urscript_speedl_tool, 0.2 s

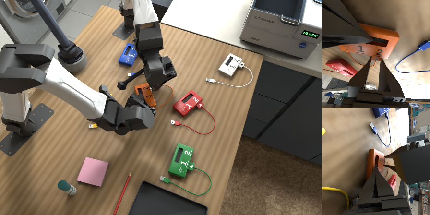R -62 776 468, 44 52 73, 37 -85 39, 0. L -10 781 513, 32 94 9, -30 1 95, 25. Camera 1680, 1 88 48, 100 -2 0

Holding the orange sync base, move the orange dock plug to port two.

speedl(in_tool([0.000, 0.000, 0.000, 0.00, 0.00, 0.00]), a=5) # right
rq_move(255) # right
speedl(in_tool([0.007, 0.001, -0.002, 0.00, 0.04, 0.00]), a=5) # left
rq_move(187) # left
